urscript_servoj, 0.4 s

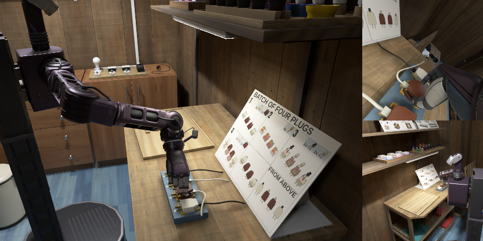R joints 87 97 -108 87 54 -79 111, 273 -642 56, 0 -1 -100, -35 -93 1, 20, tips 13 17 105, 13 61 106, 6 37 55, -8 34 50, -18 34 45. Torso joints 624. Base. Camera -86 -1191 587, 49 76 -42, 83 -55 -2
servoj([1.5146, 1.6916, -1.8791, 1.5183, 0.9428, -1.3869, 1.9398])
rq_move(193)
set_thumb([0.013, 0.017, 0.105])
set_index([0.013, 0.061, 0.106])
set_middle([0.006, 0.037, 0.055])
set_ring([-0.008, 0.034, 0.050])
set_little([-0.018, 0.034, 0.045])
set_torso([0.624])
set_base([0.000, 0.000, 0.0000])

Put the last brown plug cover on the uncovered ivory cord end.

servoj([1.5134, 1.6832, -1.8790, 1.5142, 0.9415, -1.3926, 1.9428])
rq_move(239)
set_thumb([0.013, 0.023, 0.104])
set_index([0.013, 0.055, 0.105])
set_middle([0.006, 0.037, 0.056])
set_base([0.000, 0.000, -0.0002])
